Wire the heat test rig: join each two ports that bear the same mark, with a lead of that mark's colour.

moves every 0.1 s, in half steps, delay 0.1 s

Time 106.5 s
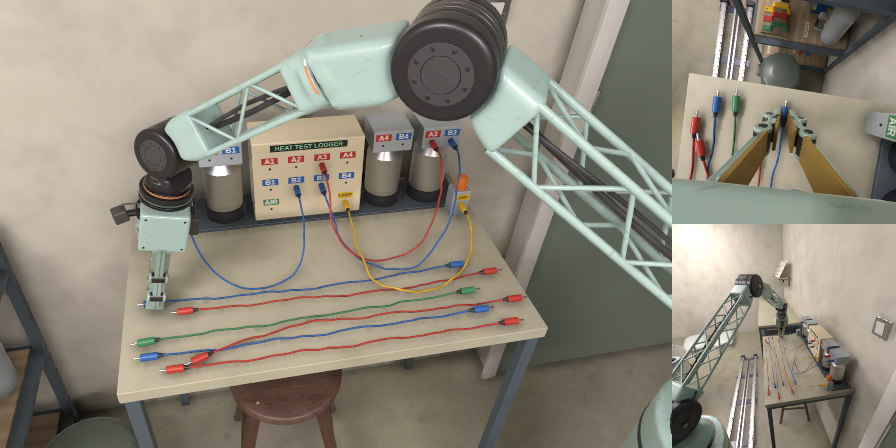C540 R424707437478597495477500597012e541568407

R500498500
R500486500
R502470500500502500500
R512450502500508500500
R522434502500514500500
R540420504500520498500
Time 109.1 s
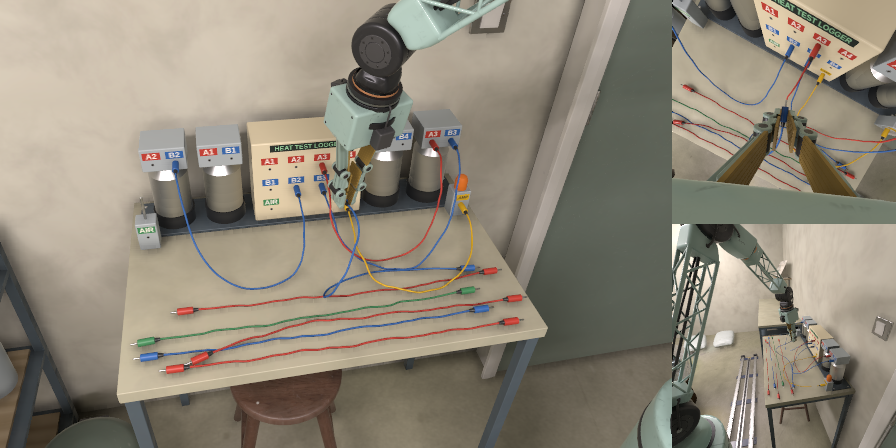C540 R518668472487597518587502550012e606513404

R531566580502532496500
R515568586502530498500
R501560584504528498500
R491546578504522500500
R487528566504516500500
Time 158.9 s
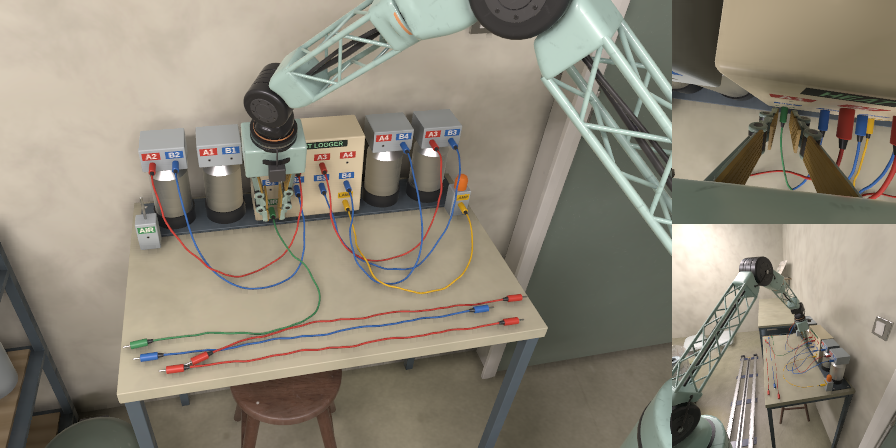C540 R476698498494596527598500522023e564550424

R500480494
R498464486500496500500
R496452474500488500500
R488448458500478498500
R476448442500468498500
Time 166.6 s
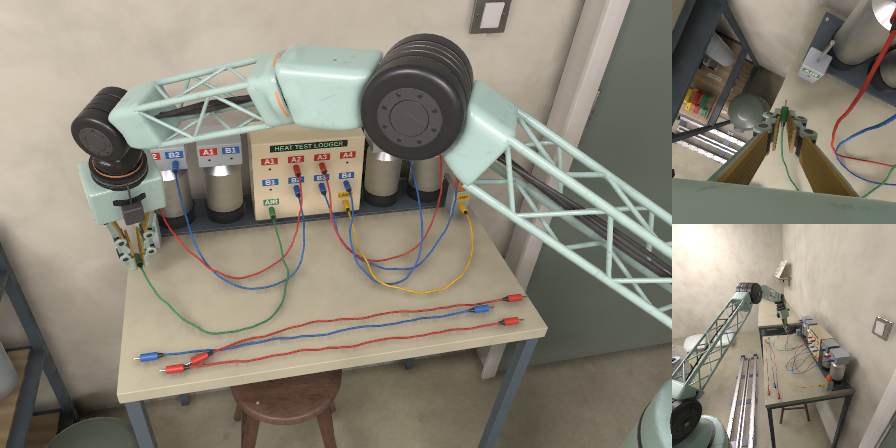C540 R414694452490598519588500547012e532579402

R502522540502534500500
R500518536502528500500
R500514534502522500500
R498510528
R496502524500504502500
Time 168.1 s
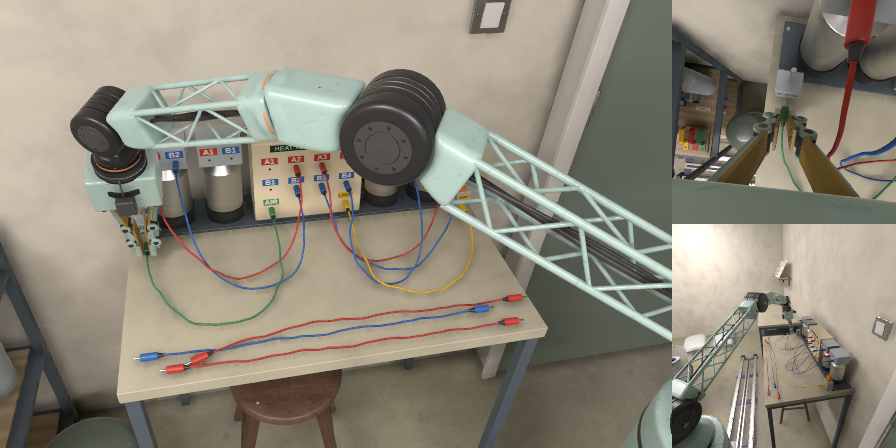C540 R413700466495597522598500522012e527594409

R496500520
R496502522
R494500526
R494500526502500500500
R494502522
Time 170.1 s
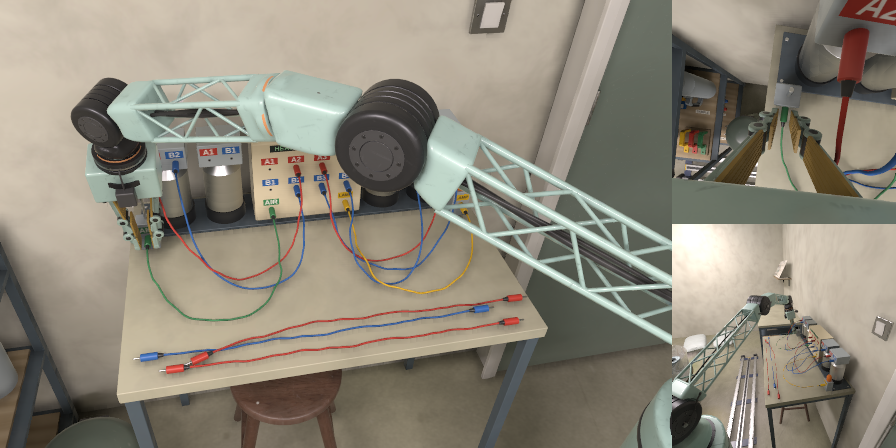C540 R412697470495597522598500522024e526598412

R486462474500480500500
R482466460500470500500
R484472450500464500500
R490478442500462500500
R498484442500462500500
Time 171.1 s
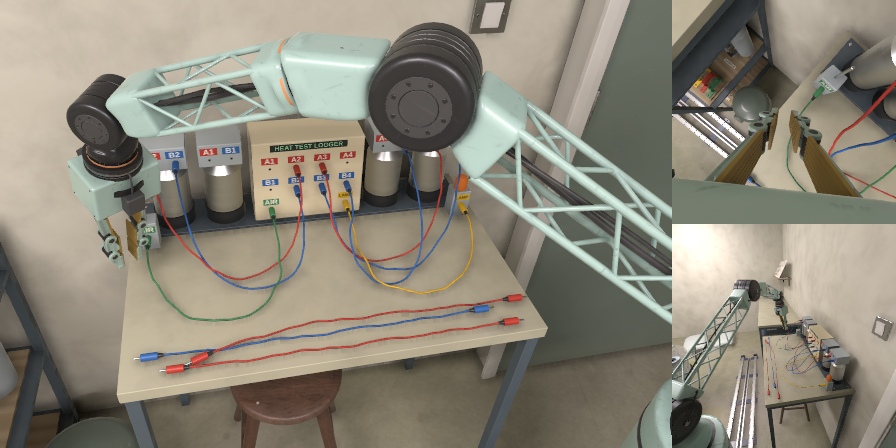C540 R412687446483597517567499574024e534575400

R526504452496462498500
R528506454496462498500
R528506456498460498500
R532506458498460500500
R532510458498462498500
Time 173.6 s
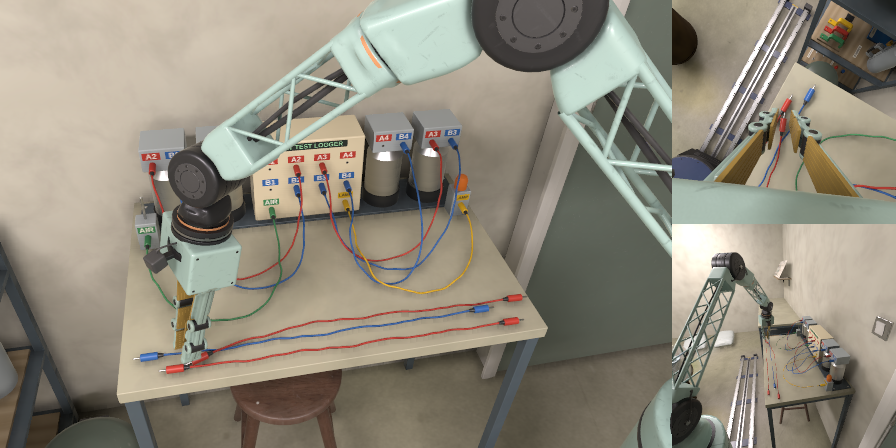C540 R448698402482597487444500583024e555544389

R514516510504500496500
R518524512504500494500
R518528512504500494500
R514528510
R508522506
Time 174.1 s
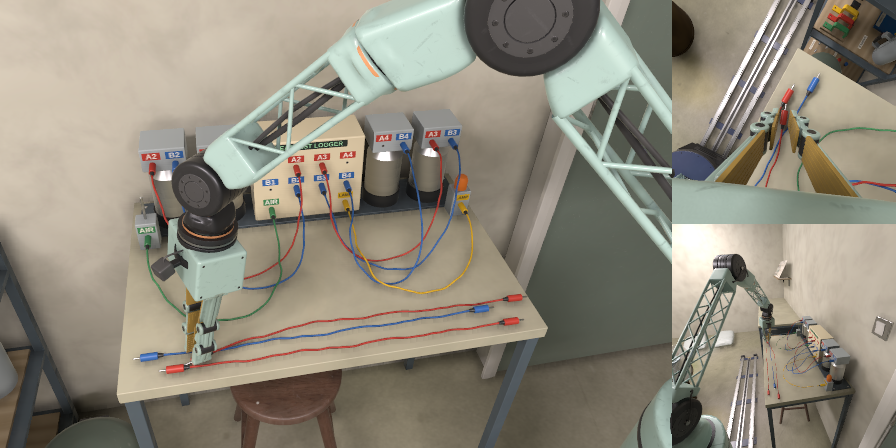C540 R452704405485598490444500583020e554546390

R504512504
R502506502
hold
R500500500500500500480
hold
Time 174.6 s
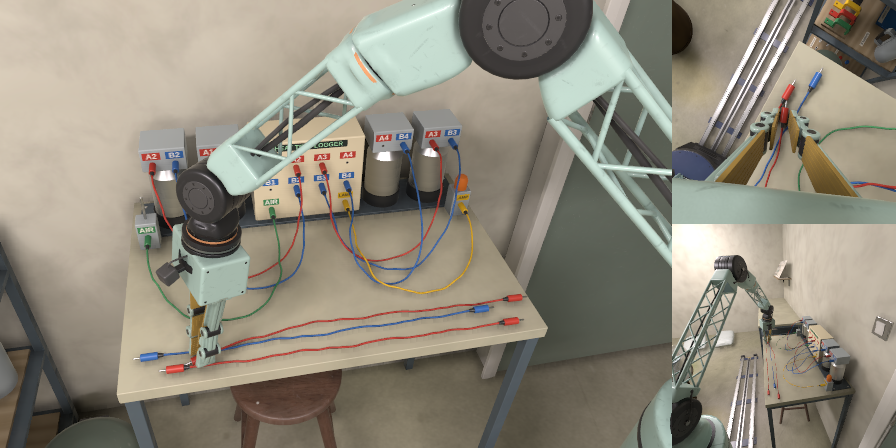C540 R453706405485598490444500583020e553547391

hold
hold
hold
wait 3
R500486500
R502468500500502500500
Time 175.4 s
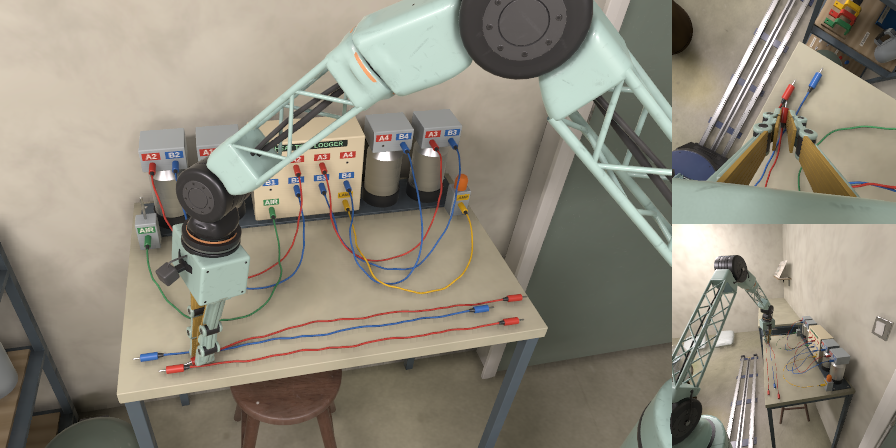C540 R453706405485598490444500583012e553547391

R508446506500512500500
R516434516500522498500
R528422528500530498500
R540418538500536498500
R548422546500538498500
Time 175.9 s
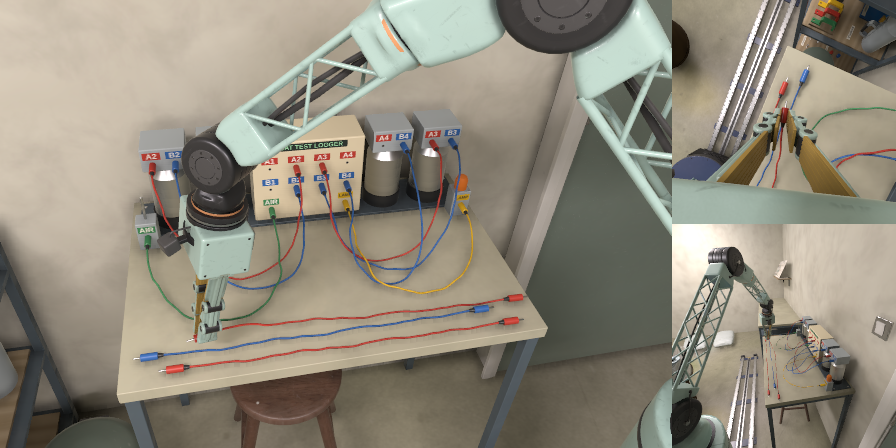C540 R457689409483598493460500592012e566535390

R552432550500538498500
R554442552500538498500
R558448554500540496500
R560456554500540496500
R560462556502538496500
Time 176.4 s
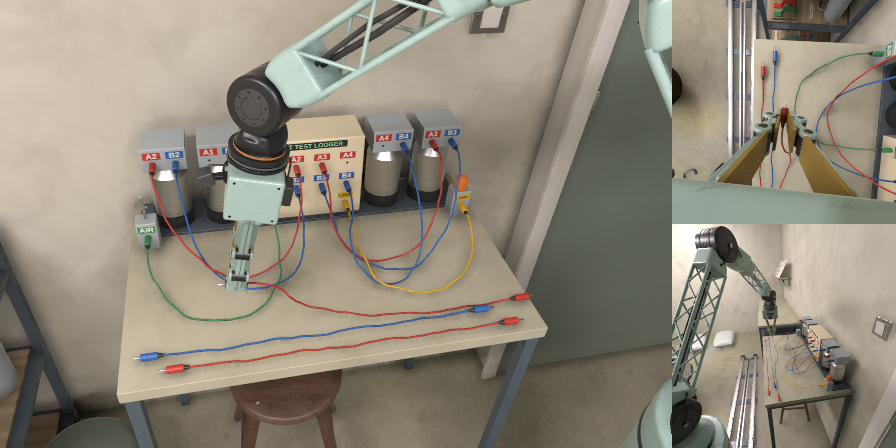C540 R470673422481598498492501600012e579525392

R560466558502538496500
R560470558500538496500
R558474560500540498500
R558478560502540498500
R560482560502538496500
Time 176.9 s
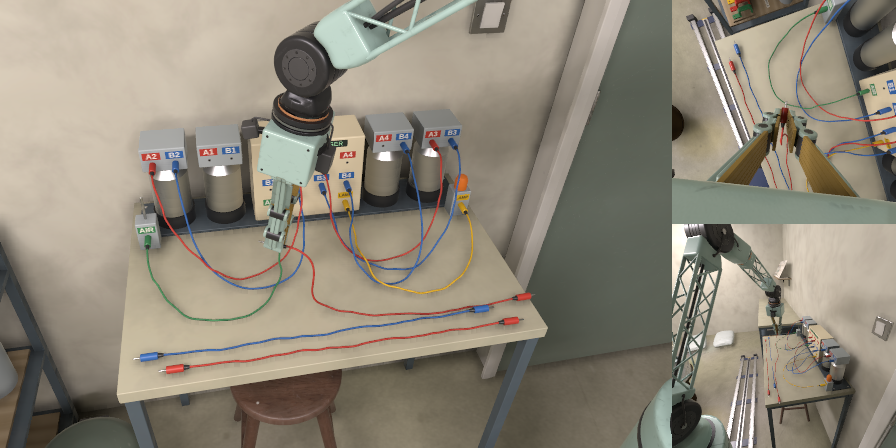C540 R488663439482598504532502595012e595517395

R559486564502538496500
R557490566502540496500
R559494566502540498500
R557498568502540498500
R555502572502538498500
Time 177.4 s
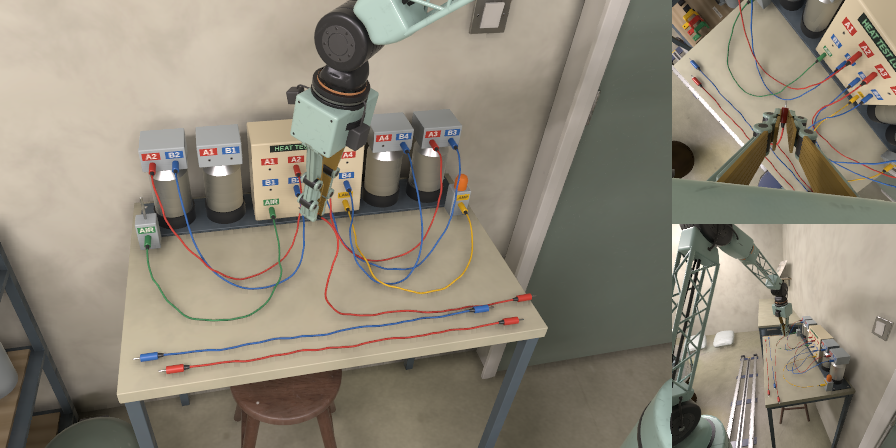C540 R502660455485598510561501579012e602514398

R555508574502538496500
R553512578502540496500
R547518582502540498500
R543526586502540498500
R533534590502538498500
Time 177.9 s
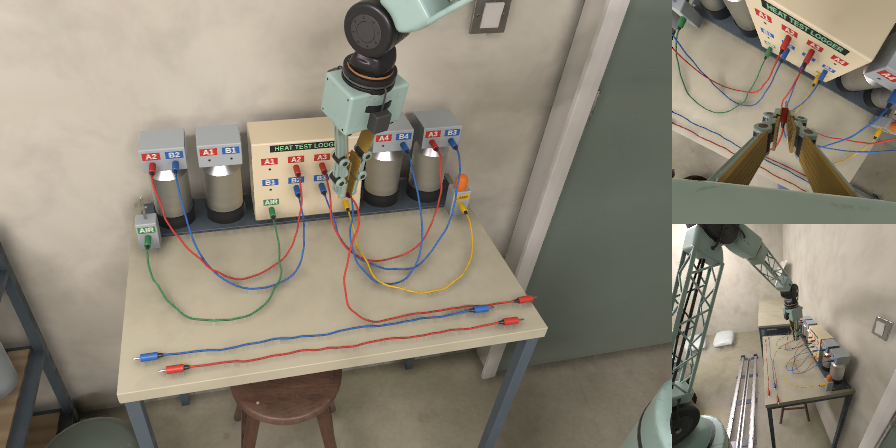C540 R516662475490599514585501552012e605515406

R519534590504536498500
R505530582504532498500
R495522572504524498500
R492514552504512498500
R492506532
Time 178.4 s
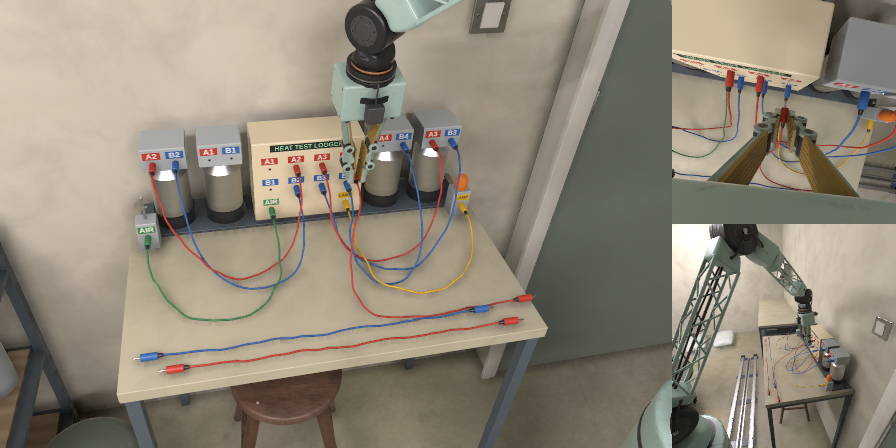C540 R521670498496599515597500523012e599523421

R496500514
R498500506502500502500
hold
hold
hold
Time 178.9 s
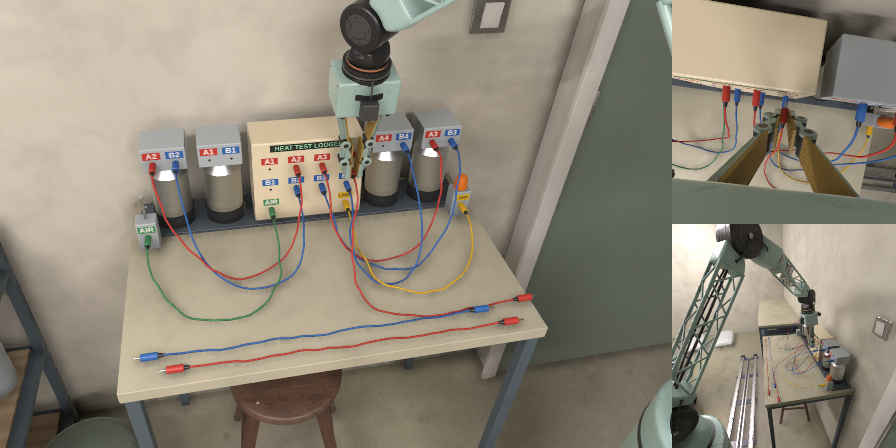C540 R520670501496599517598500522012e599524422

R498500506
R496500512500502500500
R496500516
R498500514
R498500510
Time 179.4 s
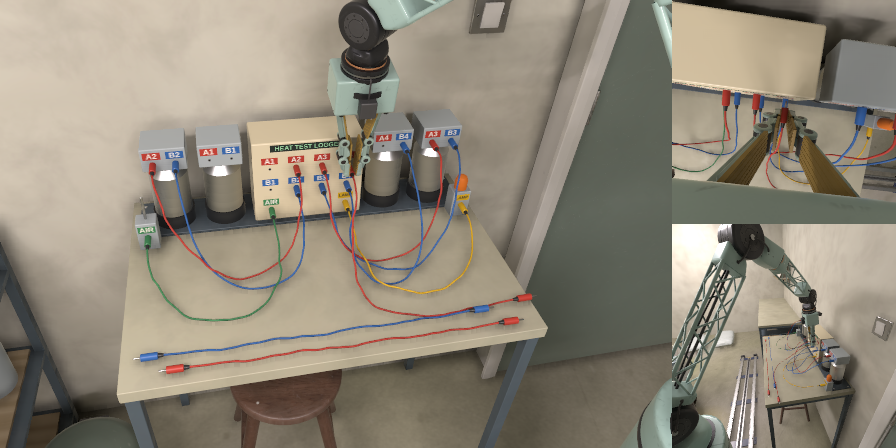C540 R519670503496599517598500521012e598525423

R498500508
R498500504502500500500
R500500502
hold
hold
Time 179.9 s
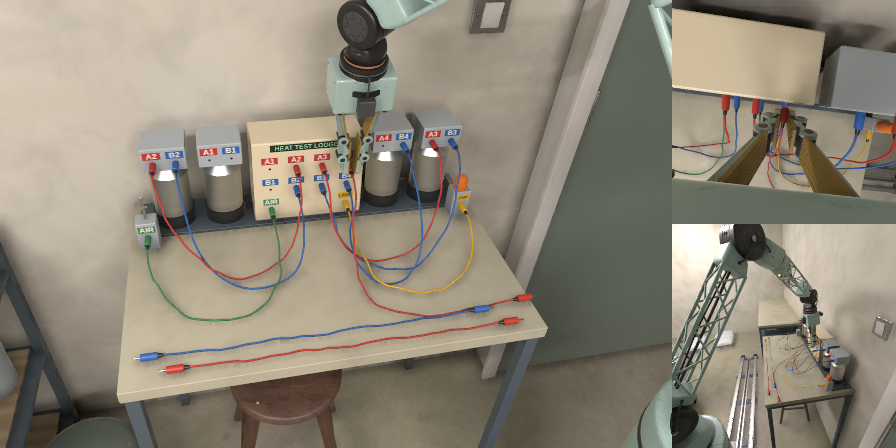C540 R519670505496598517598500521012e598525424

R498500510
R496500518
R496500526
R496500526
R496500524
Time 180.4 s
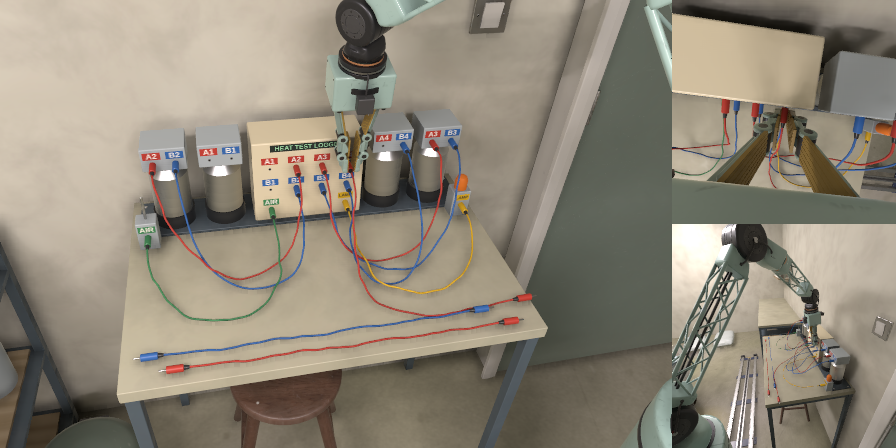C540 R518670507497599516598500521012e597527426

R496500514
R498500508506500502500
R500500502
R500500500
hold
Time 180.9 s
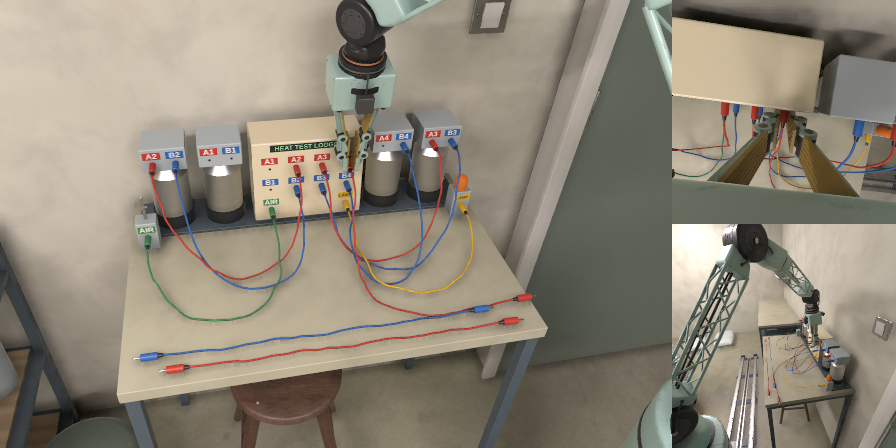C540 R518670508496598517598500521012e597526426

R500498502
hold
R500498502500500500511
hold
hold
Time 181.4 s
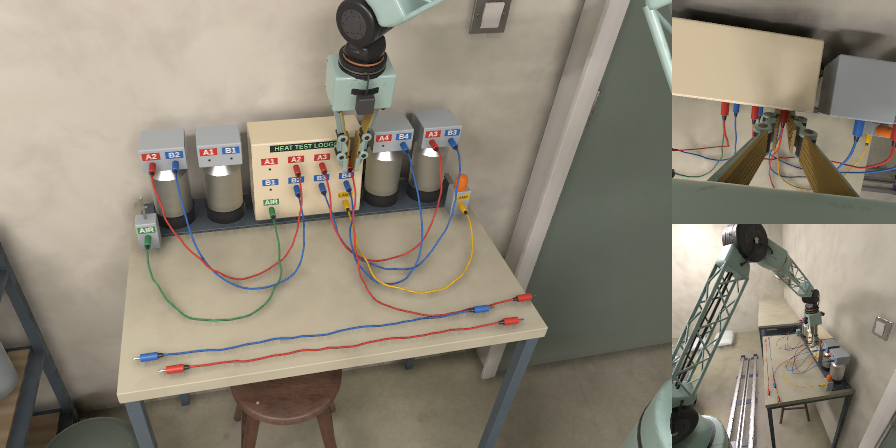C540 R518670508496599517598500521013e597527426

hold
R502498500
R502486498
R504472494500502500500
R512454484502508500500
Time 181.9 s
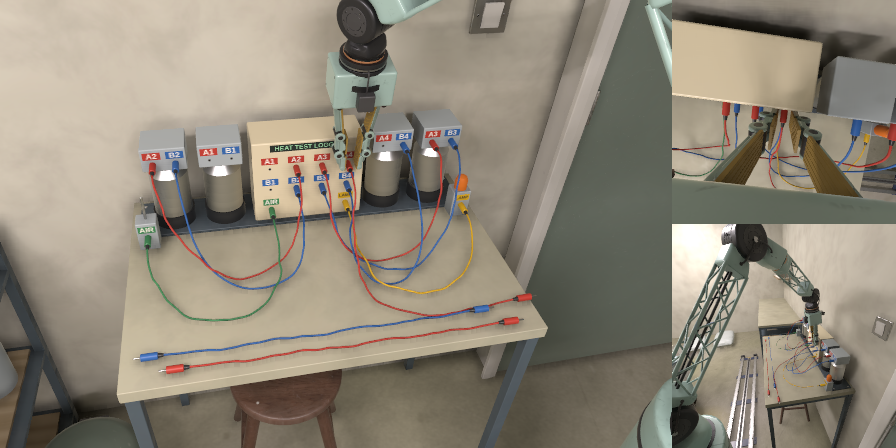C540 R519667507496598517598500521023e598525424

R524444474502516500500
R548446458502526498500
R570458447500534498500
R583478439500536498500
R586498441500538496500
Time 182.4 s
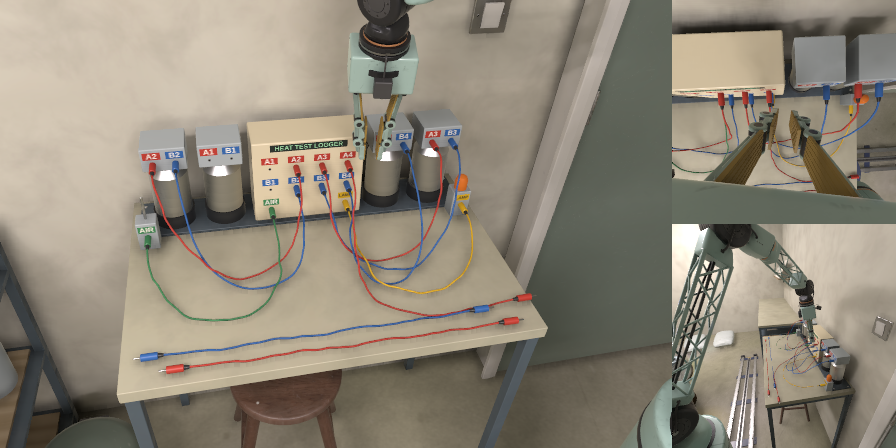C540 R531656498499598520600501500023e607517415

R584516445500538494500
R580524447500538494500
R580530449500538494500
R578536453498538496500
R576538455498538496500
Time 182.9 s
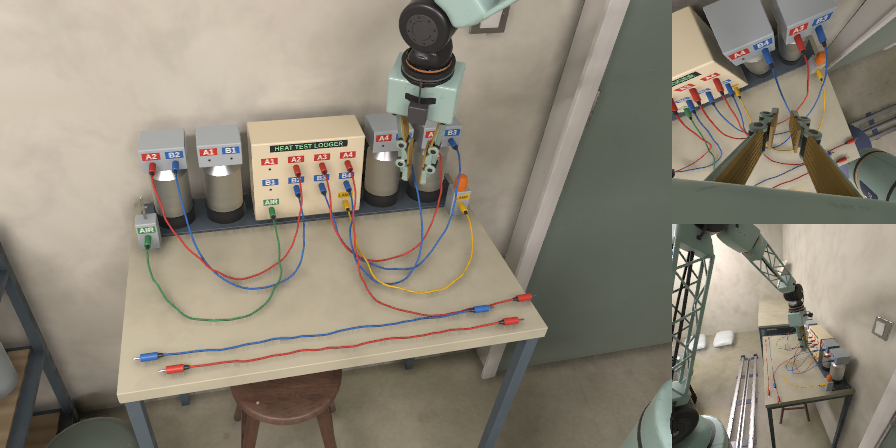C540 R553661483508598520594500465023e618509404

R574540457500540494500
R572542455500540494500
R572544457500538496500
R574544457500538496500
R572544457500538496500
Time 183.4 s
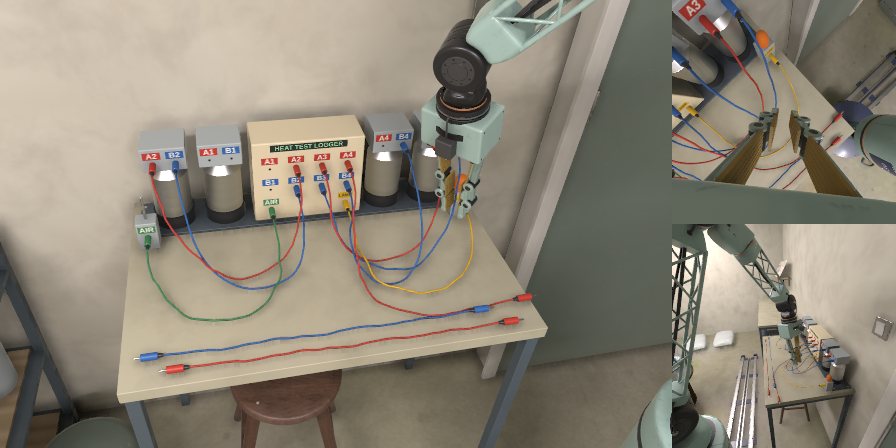C540 R575673470517597517573500432023e623507401

R572546457500538496500
R576548457500538496500
R578550457500538496500
R578550455500538496500
R578550453500536498500
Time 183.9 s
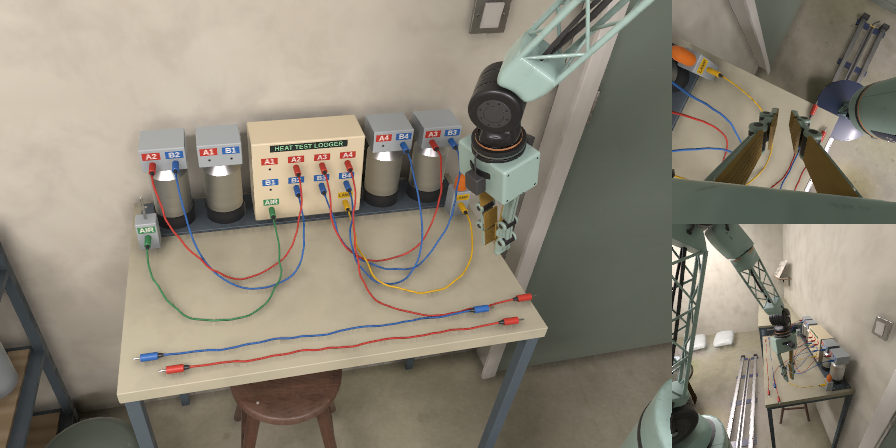C540 R594685460523597512548500412023e624507403

R574550455500534498500
R566542461500528498500
R554534468498522496500
R538522478498512496500
R522514488
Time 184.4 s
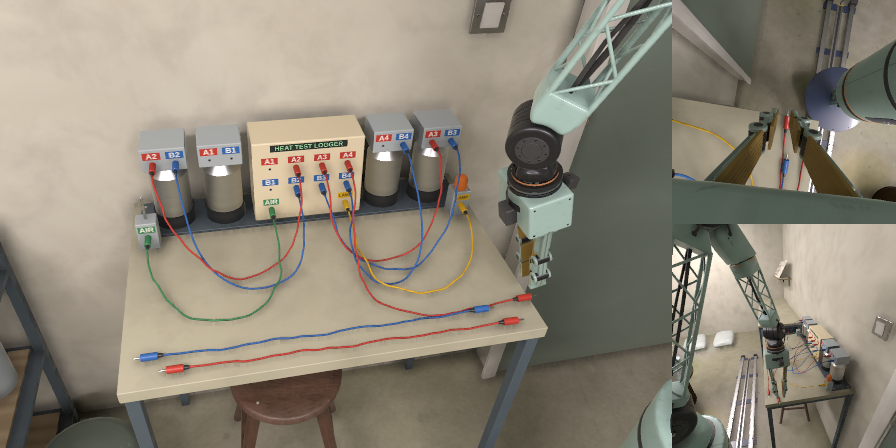C540 R611696449526596507523500403023e624508407

R510506492
R502502498
hold
R500500500500502500500
hold
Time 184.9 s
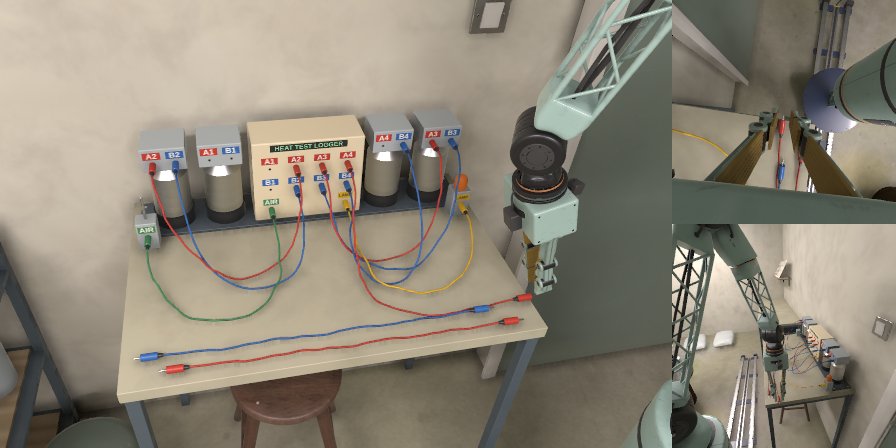C540 R613698448527596506522500403023e624509408

hold
hold
R490508498
R480516496500498500500
R472526496
R472530494
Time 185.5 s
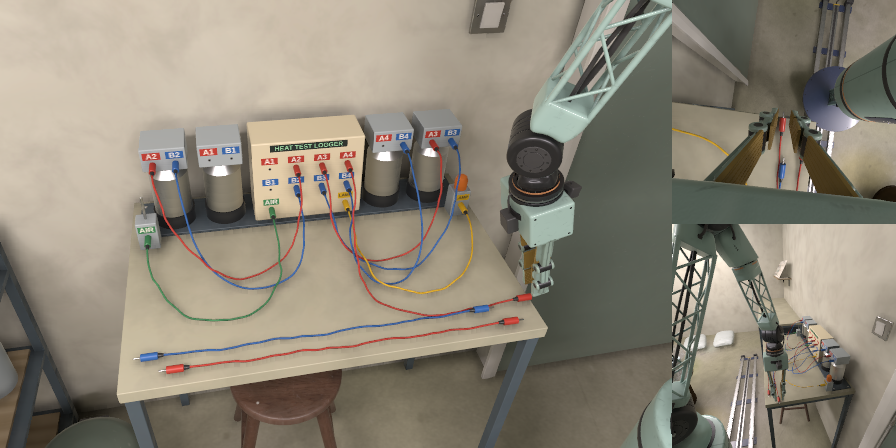C540 R611700448527596506523500403023e621510409

R478530496
R488524496
R494514498
R498506498
R500502500
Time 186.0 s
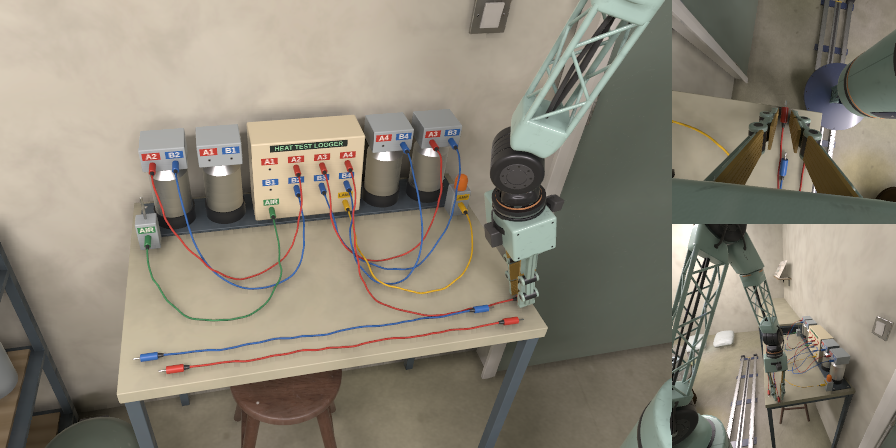C540 R606706447528596506523500403023e613514414

hold
hold
R500500500500500500476
hold
hold
hold
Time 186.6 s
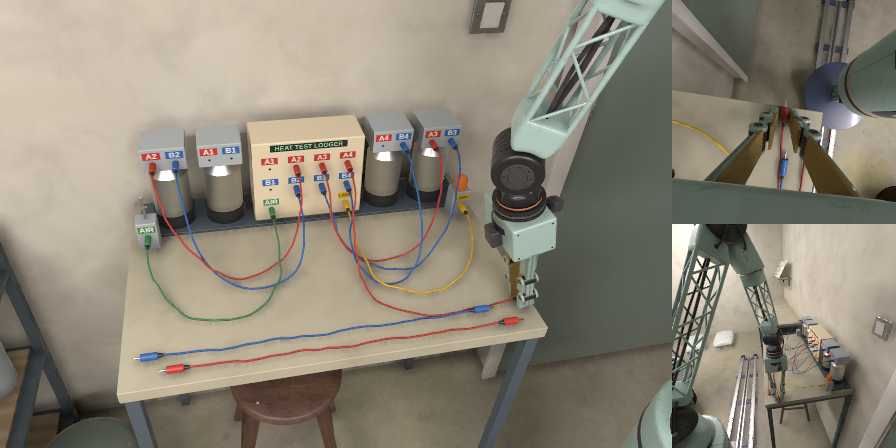C540 R606707447527596506523500403018e613514414

hold
hold
R500498500
R500486500
R498472502500498500500
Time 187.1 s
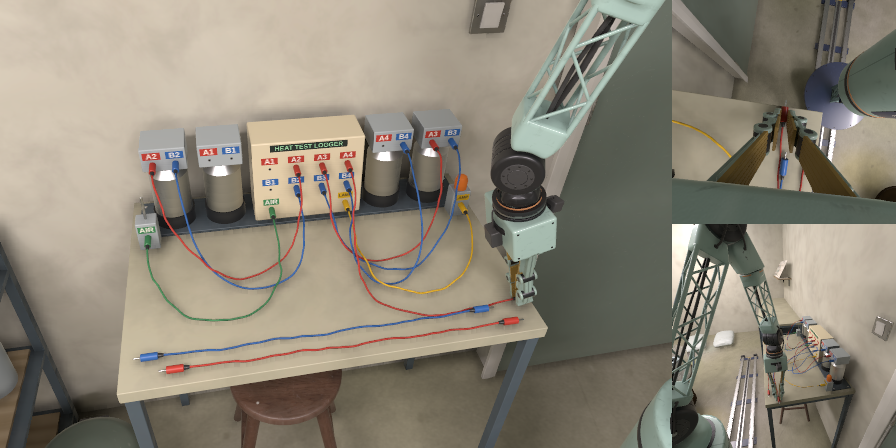C540 R606705447527596506523500403012e614514413

R492454506500490500500
R484442510500480500500
R470434518500470500500
R456434528500466498500
R446440532500464498500
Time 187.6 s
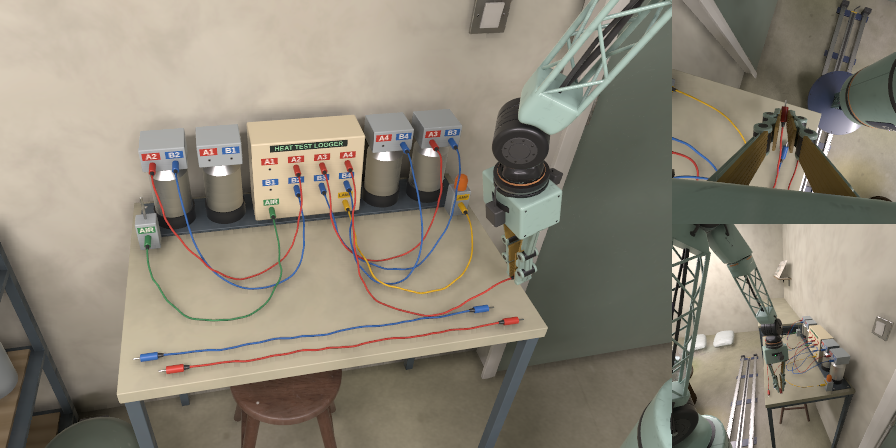C540 R601692450525596511540500408012e622508403

R442448536500464500500
R442454538500462500500
R442462540502462500500
R440466540502462502500
R440468540502462502500
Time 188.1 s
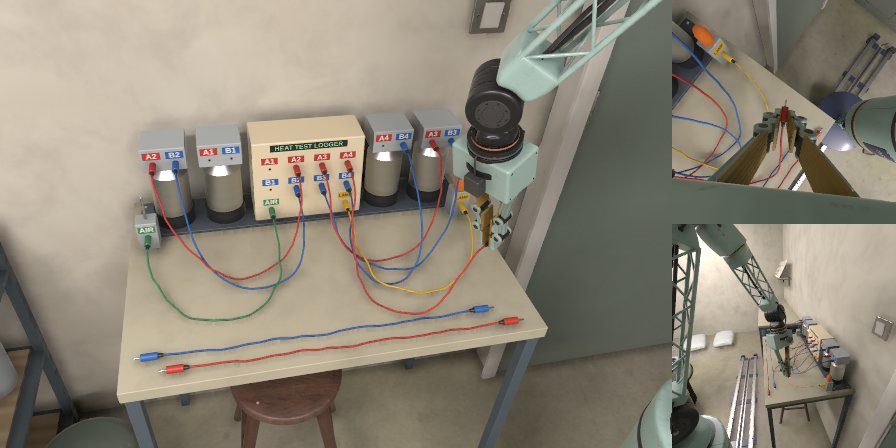C540 R586679459521596518568499427012e625505397

R440472540502462502500
R442474540502464502500
R442476542502464502500
R442476542502464502500
R442478542502464502500
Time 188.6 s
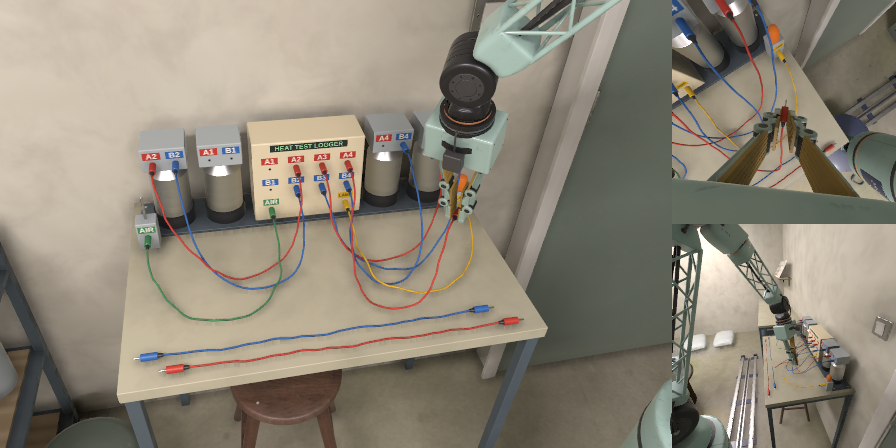C540 R570671470514596524589499454012e623506398

R442478544502462502500
R440480548502462502500
R442480552502464504500
R444480556502464504500
R444482560502462502500
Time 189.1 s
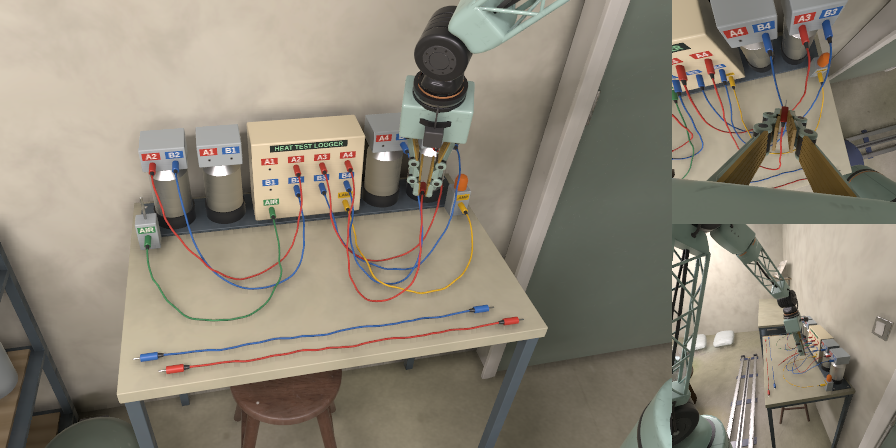C540 R554665482505596527599499487012e620508401

R445486564502464502500
R451488568502466502500
R463492566502470504500
R476494558502478504500
R486498544504488504500
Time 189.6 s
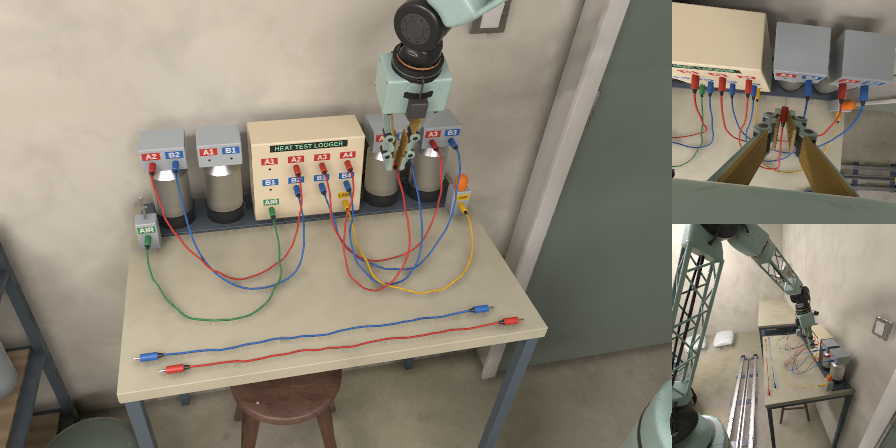C540 R541662499496597526598499518012e615512411

R492500528504496502500
R498500514
hold
hold
hold
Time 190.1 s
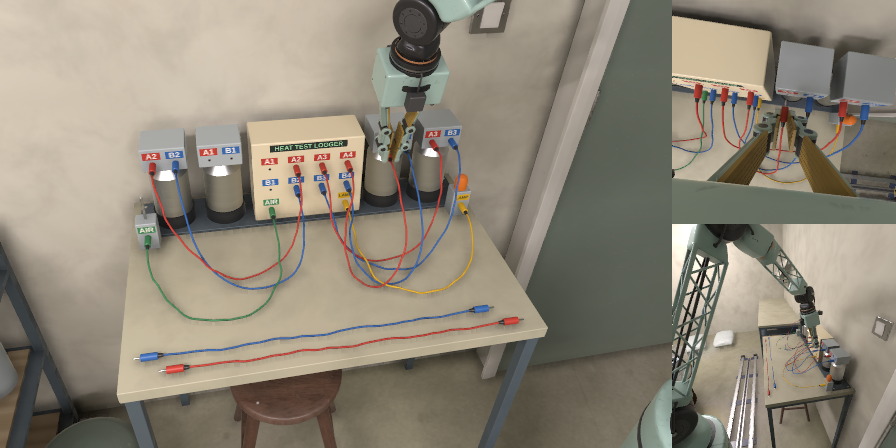C540 R539662505494596527598500522012e614514414

hold
hold
R500500508
R498500514498500500500
R498502518
R496500518
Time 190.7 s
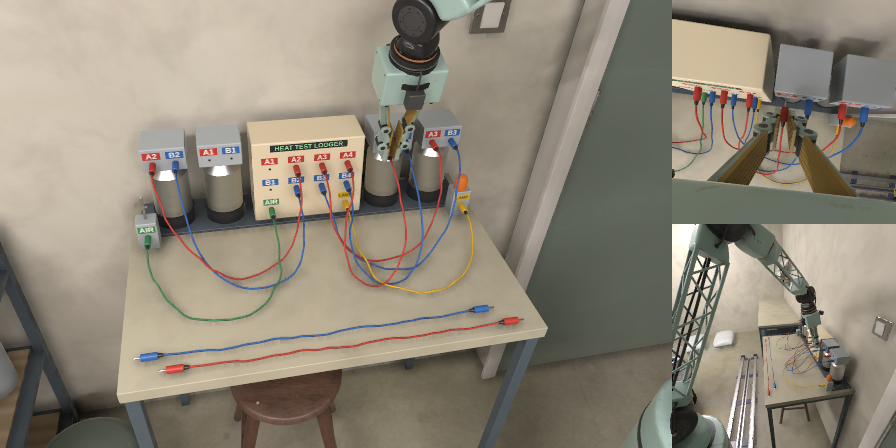C540 R539662507494596526598500521012e614515416

R496500520
R494500522
R494500526
R494500526
R494500524
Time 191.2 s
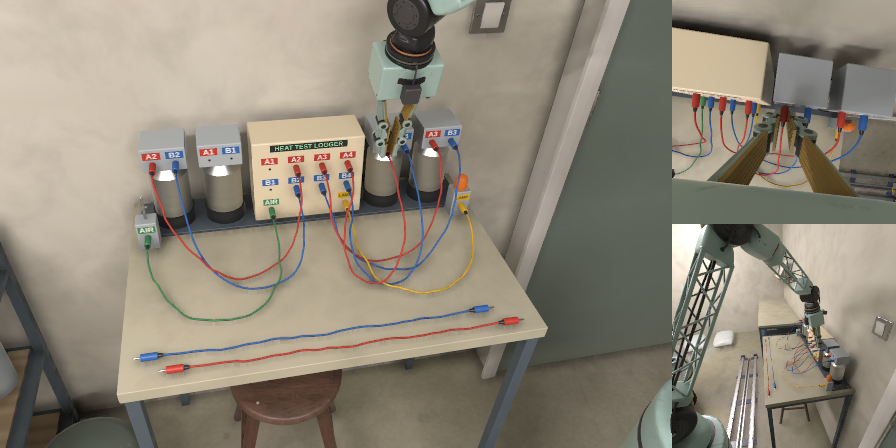C540 R538662511495597525598500521012e612516419

hold
R498500508
R500500500
R500500500504498502500
hold
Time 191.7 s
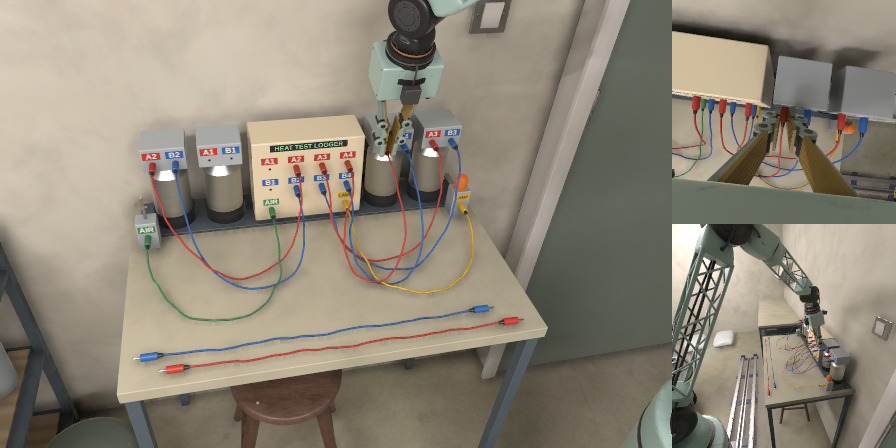C540 R538662511494596527598500521012e612516418

hold
R500500502500502498511
hold
hold
hold
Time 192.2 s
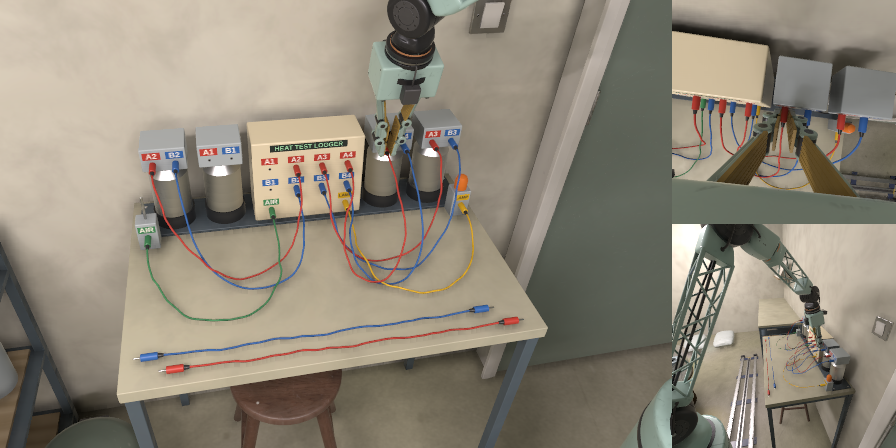C540 R538662511495596526598500521018e612516418

hold
hold
R500498500
R502486496
R504472490
R510458476500508502500
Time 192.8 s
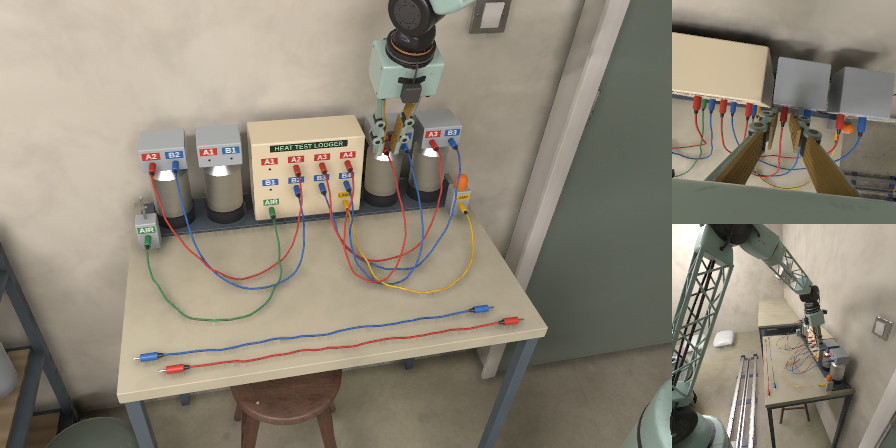C540 R538660511494596526598500521023e613516418

R516452464500518502500
R528458446500528500500
R539472432498536498500
R545492428498538500500
R547508430496538500500
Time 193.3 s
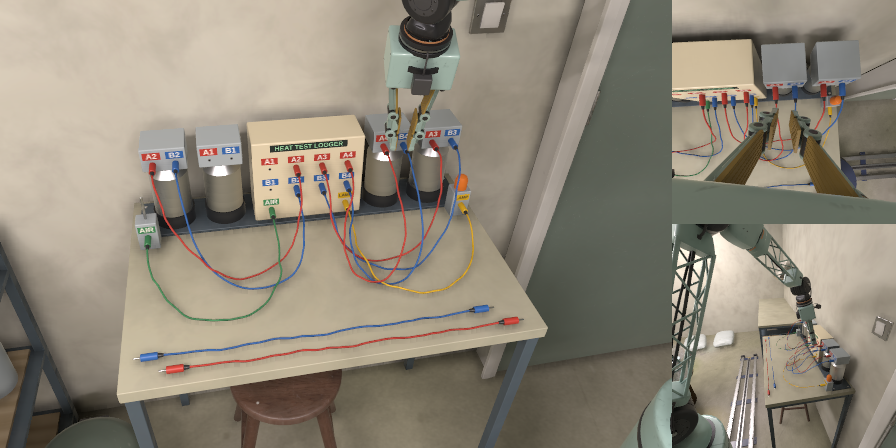C540 R546650498499596528600501499023e620509407

R545522432496538498500
R543530438496538498500
R542536440496538498500
R542538444496538498500
R538542446494538498500
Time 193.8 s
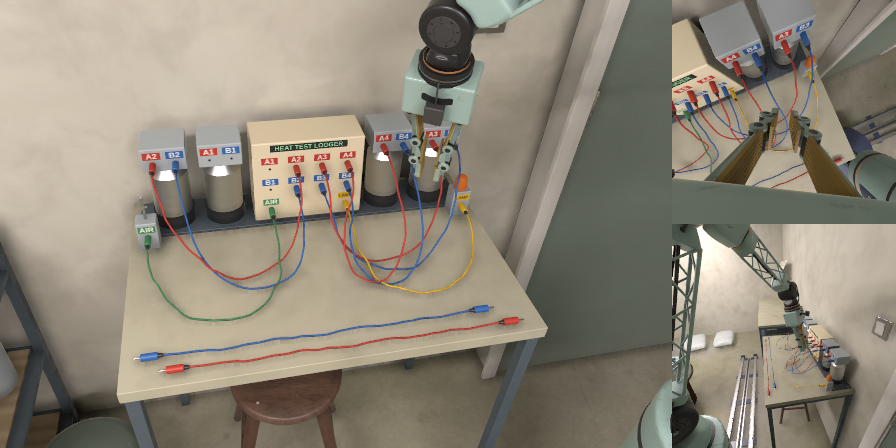C540 R558657480507596526593503464023e624506398

R538544448494538498500
R536546450496538500500
R536546450496538500500
R538548450496538500500
R536550452496538500500
